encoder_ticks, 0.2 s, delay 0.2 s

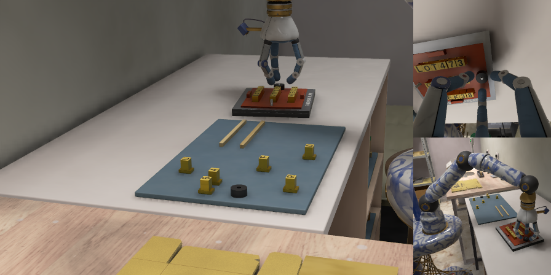R joints 15 44 -34 74 25 69 72, 513 -318 50, 0 0 -100, -54 -84 0, 35, tips 0 -25 147, 22 13 147, -22 13 147. Torso joints 462. Base. Camera 165 1185 395, 32 -90 -31, -94 -33 -3
2220,2546,1659,2891,2328,2838,2868,35,0,-25,147,22,13,147,-22,13,147,462,0,0,2048

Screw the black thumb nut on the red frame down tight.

2222,2547,1665,2894,2326,2833,2842,35,0,-25,147,22,13,147,-22,13,147,462,0,0,2048
